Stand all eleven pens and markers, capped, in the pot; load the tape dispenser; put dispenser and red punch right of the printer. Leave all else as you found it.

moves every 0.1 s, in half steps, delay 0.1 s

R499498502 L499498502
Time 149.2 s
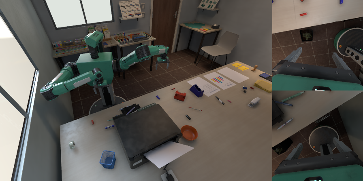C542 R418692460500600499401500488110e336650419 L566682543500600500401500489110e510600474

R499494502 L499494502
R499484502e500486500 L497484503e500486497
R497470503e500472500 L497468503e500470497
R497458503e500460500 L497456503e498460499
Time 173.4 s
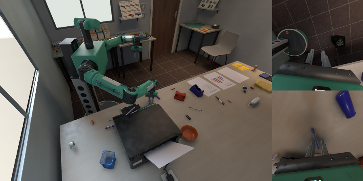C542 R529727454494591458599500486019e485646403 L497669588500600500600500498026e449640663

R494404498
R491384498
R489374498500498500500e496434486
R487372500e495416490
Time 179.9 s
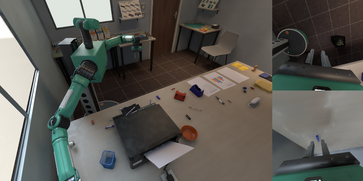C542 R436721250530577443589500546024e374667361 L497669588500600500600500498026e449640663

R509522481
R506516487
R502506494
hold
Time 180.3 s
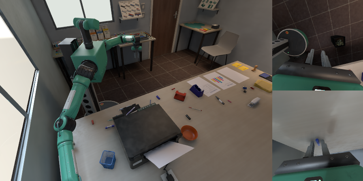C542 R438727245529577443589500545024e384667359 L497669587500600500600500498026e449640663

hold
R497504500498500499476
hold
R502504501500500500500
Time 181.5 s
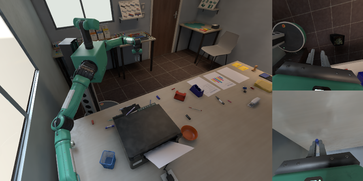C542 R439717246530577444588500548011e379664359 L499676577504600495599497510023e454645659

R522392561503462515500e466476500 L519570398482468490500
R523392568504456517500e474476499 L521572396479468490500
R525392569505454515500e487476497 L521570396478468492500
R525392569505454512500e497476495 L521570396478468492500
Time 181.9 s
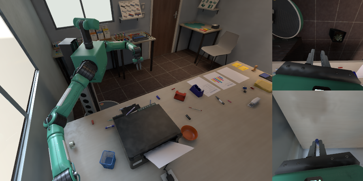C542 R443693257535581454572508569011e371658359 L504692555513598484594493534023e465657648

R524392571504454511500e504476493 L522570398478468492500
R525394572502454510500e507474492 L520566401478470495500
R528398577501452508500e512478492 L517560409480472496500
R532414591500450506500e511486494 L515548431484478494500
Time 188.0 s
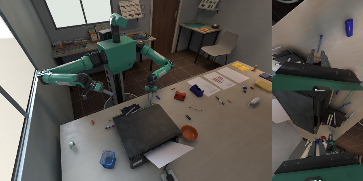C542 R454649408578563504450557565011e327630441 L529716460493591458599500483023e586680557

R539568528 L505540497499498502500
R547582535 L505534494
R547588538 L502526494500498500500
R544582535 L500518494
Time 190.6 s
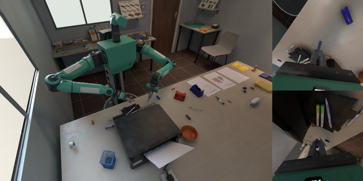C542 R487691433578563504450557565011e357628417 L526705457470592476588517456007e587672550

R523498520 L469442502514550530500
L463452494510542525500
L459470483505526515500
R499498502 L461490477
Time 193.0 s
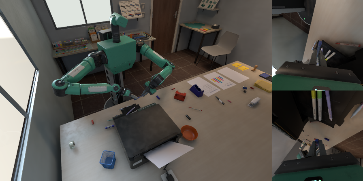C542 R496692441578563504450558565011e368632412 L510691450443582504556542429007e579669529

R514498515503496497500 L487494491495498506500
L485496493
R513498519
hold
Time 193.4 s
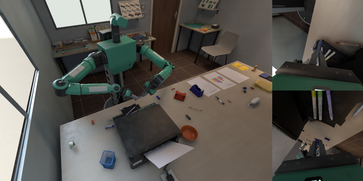C542 R497692440578562504451557565011e369632411 L510691449443582504556543429007e578669529

hold
hold
R507498514501496498500 L490496499497498503500
R501500508500498500500 L497496503500500500518
R500500506
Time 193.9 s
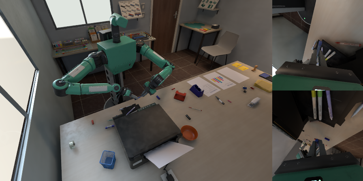C542 R497692441578563504450557565011e369632411 L509691450443582505556543429007e578669529

hold
R500498503499500502500 L500498503
R496498499 L505496504
R476498485 L521482510
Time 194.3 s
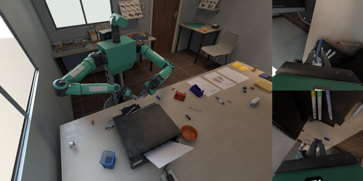C542 R497692441578563505450557565011e369632411 L509691449443582505556543429025e578669528

R454492468499500502500 L542466515498498499506
R436462464491496508500e436450532 L563468528499486492500
R429432466480492514500e430436538 L574482543503472484500
R433406477475488520500 L571516553504454474500
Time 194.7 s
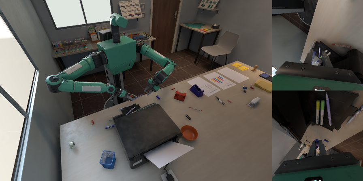C542 R484684433574567502445559559011e354623418 L522685455448586499566539436031e586664538

R438394483471486525500 L558548558505438467500
R439392479469484526500 L550562559502432467500
R438396465468482528500 L548564557496432470500e522518582
R436414440465480531500 L548562557491430474500
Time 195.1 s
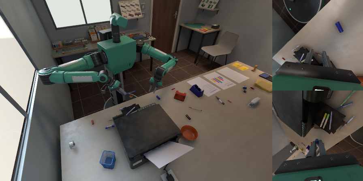C542 R470662426560579493428558537011e344617426 L534698468476595481596519478031e593665557

R438436415467480532500e491480511 L550560559487430475500
R444462396470482532500e500482503 L548556557484432478500
R450486383473482532500e507486495 L545552552482438482500
R451498376475482532500 L536542541483450486500
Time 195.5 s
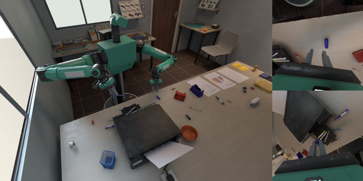C542 R458653404543588481412546513011e342614428 L545711480507594465596503527031e594671574

R452500374477482530500 L526528531488464490500
R454500376478480531500 L514516517492480493500
R454500376480480533500e531478482 L505504507497492497500
R464508374481480534500e545472475
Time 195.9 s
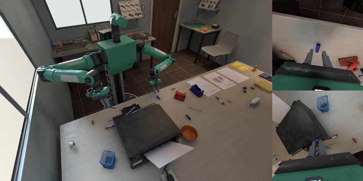C542 R449654380528592474404528496011e345613426 L548716484518591462590501544031e593673580

R475514373481480534500e559472469
R486522375483480535500e574474463
R496528375484480537500e591474459
R504532379484480537500
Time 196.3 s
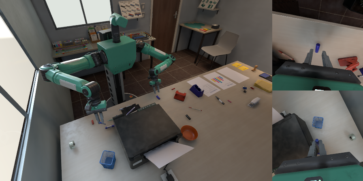C542 R444658352509594466402501478011e357607420 L548715484518591462590500544031e593673580

R509530389487482534500
R508526412489486528500
R507518437491488519500
R505508467495494512500
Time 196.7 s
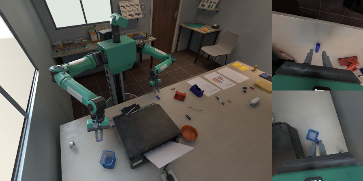C542 R445665330492591460408478467011e376605412 L549715484518591462590500544031e593673580

R502500489498498506500
hold
L500500503
hold
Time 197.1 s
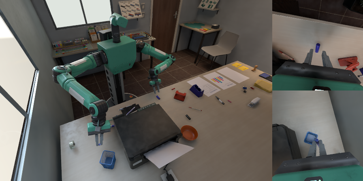C542 R446666327490590458410474466011e381606411 L548715484518591462590500544031e593673580

hold
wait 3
R499496504 L499498502
hold
hold
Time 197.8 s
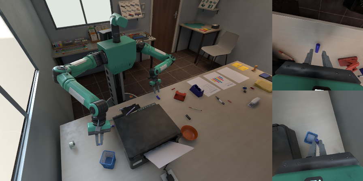C542 R446666327490590458410474466011e381606411 L548716484518591462590500544031e593674580

hold
R507494495490498487508 L504520493
R516492485482498474500 L509540484
R521488476476496461500 L509542484501500498500
R525490471471496454500 L506536487
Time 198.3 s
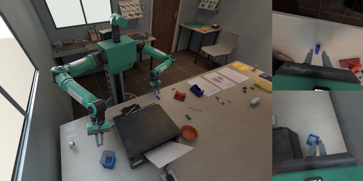C542 R447665325499588452408480466011e377607412 L549720482518591462590500544031e592675579

R521510476471496457500 L506530490
R516534485475496468500 L507524492498500499497
R510552495483498483500e486528501 L503512497
R505566504492498493500e501522496 L500504500500500500497
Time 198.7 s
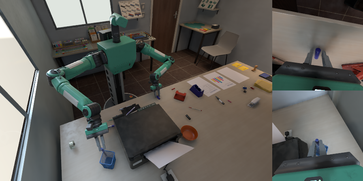C542 R452669319526572436406503465011e366615413 L551727479519591462590499544028e590678578

R503566508e508520494
R501560508499500502500e511516494 L502502501500500500497
R502558510
R501556511 L503502503500500500497
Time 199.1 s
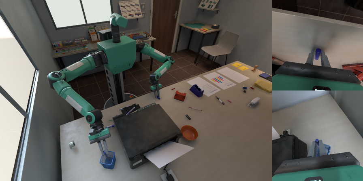C542 R453682320528570434407503464011e367618413 L551727479519591462590500544023e590678578

R501548508
R500542503501500498500 L502502501500500500497
R501536498504500498500
R501528493506500500500 L502502501498500499497
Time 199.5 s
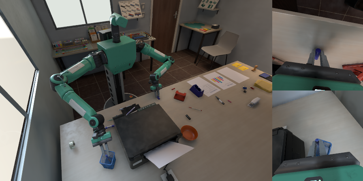C542 R453694321528570435407504464011e369623412 L551727479518591462590500544018e590678578

R502520489507500501500
R505512488507500501500 L502502501500498500500
R504506493
L502502501500500500500
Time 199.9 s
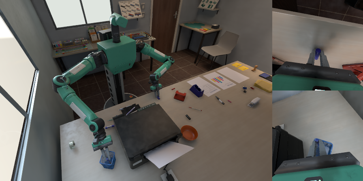C542 R453699319528574438407506465011e373624410 L551727479519591462590500544017e590678578

hold
hold
R500496503500500500511 L502476501500500500491
R499492504 L500448500502502501491
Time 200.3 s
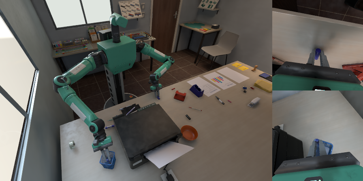C542 R453700318528574439407506465015e373624410 L551725479519591462590500544017e591678578

R494474516 L488428495506518505491
R487454531 L478422489512538510500
R480444551504506495500 L468436483518554516500
R477446570510514488500 L460452479520564520500
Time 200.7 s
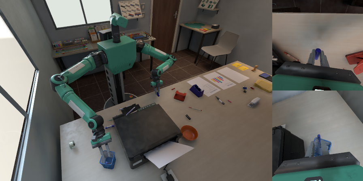C542 R452693323528574439406506465022e369623412 L548712477506594466597503525017e593672574

R474468591522530474500e437494530 L459460478517570523500
R473492611534544463500e433504535 L459462478512572526500
R474506622538550459500e433514538 L460460479506570529500
R474508622539552457500 L460458479504568530500
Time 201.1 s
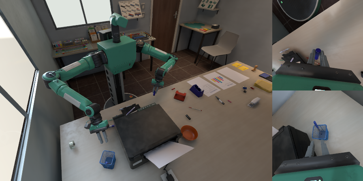C542 R446688344529579446405531494022e354622419 L538703471474595482594521474017e594666564

R474510622542554460500 L462460480499564531500
R474510625543556463500 L466462481497560531500
R475512627544558464500 L474470488496546526500
R475514627546558465500 L482480493496530517500
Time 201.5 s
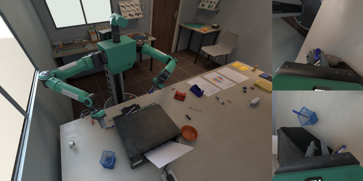C542 R440690370533584458426551543022e339627429 L531694466448585500565540435017e592666553

R485524624546560468500 L493490499498514509500
R499536621547564470500
R515554611549564474500
R530568600549562476500
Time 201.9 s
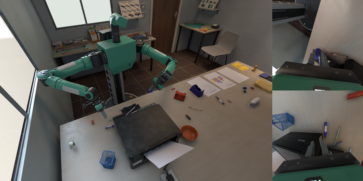C542 R437697397537588471469541586022e329631438 L529692466443582504556542429017e590667549

R537572592548560481500
R535568585546556484500e535498462
R529554570535546488500e533498465
R519536551523534491500e528502474
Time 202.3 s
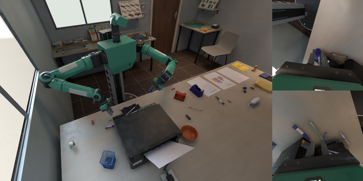C542 R445712416540590485514509599022e334631433 L529692465443582504556542429017e590666549

R511518528514518496500
R504504511
R502500504501500498500
R500498503
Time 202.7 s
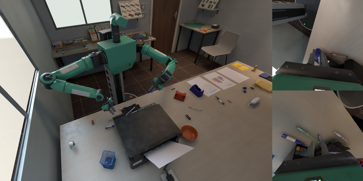C542 R447716421541591488526501597022e338631430 L529693466443582504556542429017e590667549

R499498502500500500500
hold
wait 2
R513518503500498500496
R526538504500496500500
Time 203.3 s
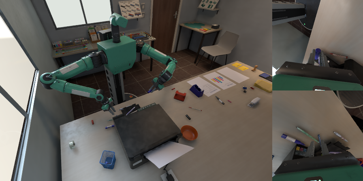C542 R447716421541590489526500597022e338631430 L529693466443582504556542429017e590667549

R526542504500496503500
R521536503499496502500
R517528502
R511522502
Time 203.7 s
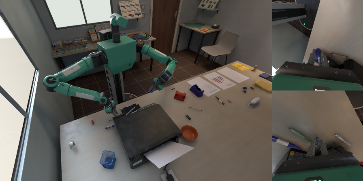C542 R452725421541591490523500597018e346633423 L529693465443582504556542429017e590667549

R504512501
R503504500
R503504500500500500482
L500498500500502500500
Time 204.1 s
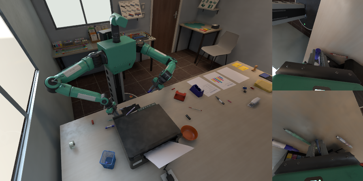C542 R453727421541591490523500597018e349634421 L529692466443582504556542429017e590667549

hold
hold
hold
hold
R480502504
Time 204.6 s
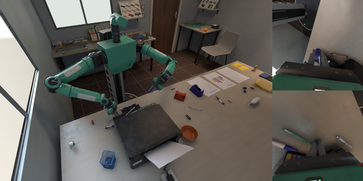C542 R453727422541591490523500597009e349634421 L529692466443582505555542428017e590667549

R458502509
R444500513
R442500516
R444498515
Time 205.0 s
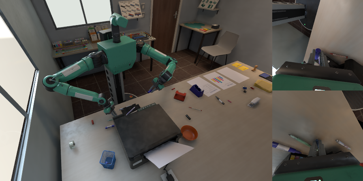C542 R447727423542590490523500597009e341634427 L529692466443582505555542428017e590667549

R447492515
R460472513
R475448508
R489422498496492505500
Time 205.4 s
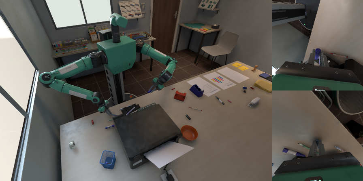C542 R435725425541591490523500597009e330634437 L529692465443582505555542428017e590667549

R499400489491482508500
R504384477481468513500
R503378469474456518500
R504374464475452520500
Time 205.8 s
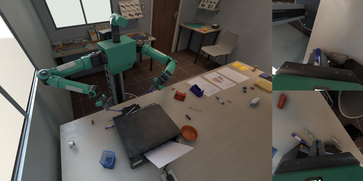C542 R434701421536592487504512599009e324632444 L529692466443582505555542428017e590667549

R506374463473450522500
R504374461473450522500
R504376459475450523500
R508384448476446527500
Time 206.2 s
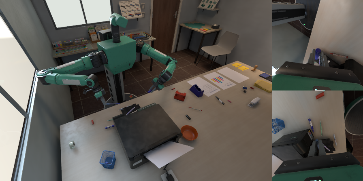C542 R435677413528594481469527591009e328630440 L529692465443582505555542428017e590667549

R510396430477444530500e554456449
R514426404477442530500
R516458384478444529500
R518484375482446530500
